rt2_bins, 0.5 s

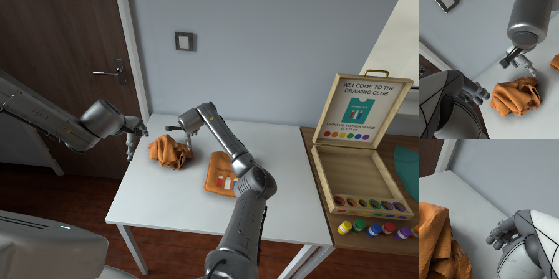R 779 -56 108, 0 0 -100, 99 12 0, 80, tips 11 3 134, 25 99 135, 6 99 135, -11 100 131. L 557 77 277, 0 0 -100, -100 0 0, 104, tips 9 10 133, 25 -112 135, 6 -113 135, -11 -113 131. Base. Camera 25 -223 863, 71 7 -70, 13 -99 4

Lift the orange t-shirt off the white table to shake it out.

0 128 134 91 128 128 128 59 128 128 128 128 128 128 128 128 128 128 128 128 128 128 128 128 128 128 0 128 128 128 128 128 128 128 128 128 128 128 128 128 128 128
